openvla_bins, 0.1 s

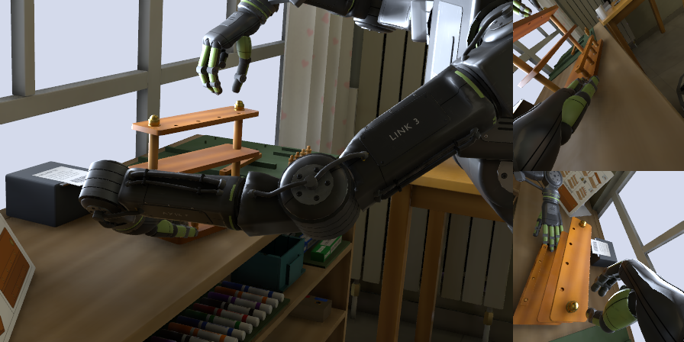R -56 -157 1532, -6 96 26, -85 9 -51, 26, tips 15 26 125, 24 67 125, 7 68 125, -10 41 66, -21 39 59. L -158 155 1294, -1 89 46, -29 43 -85, 30, tips 56 -104 74, 27 -144 95, 4 -154 102, -18 -145 97, -40 -123 85. Base. Camera 469, 6 -96 -26

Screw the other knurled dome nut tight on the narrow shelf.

130 130 127 128 128 128 69 128 128 128 128 128 128 128 128 128 128 128 128 128 128 128 128 128 128 128 128 128 42 128 128 128 127 131 133 128 127 128 128 128 128 128 128 128 128 128 128
